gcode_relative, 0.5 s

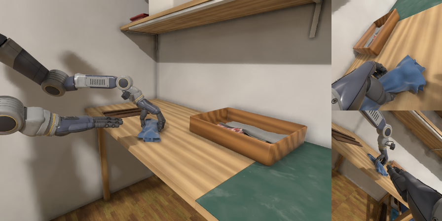R 360 -118 816, 42 6 -91, 90 13 43, 30, tips 55 104 74, 27 144 97, 4 153 102, -17 145 98, -40 123 85. L 634 -14 776, 1 -1 -100, -79 61 -2, 50, tips 16 -16 124, 21 -81 125, 4 -81 126, -12 -80 122, -27 -77 109. Base. Camera 246 -667 1070, 56 79 -27, 82 -58 1

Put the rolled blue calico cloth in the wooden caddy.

T2 G91 G1 X0.0 Y0.0 Z0.0 A0.0 B0.0 C0.0 S35.2
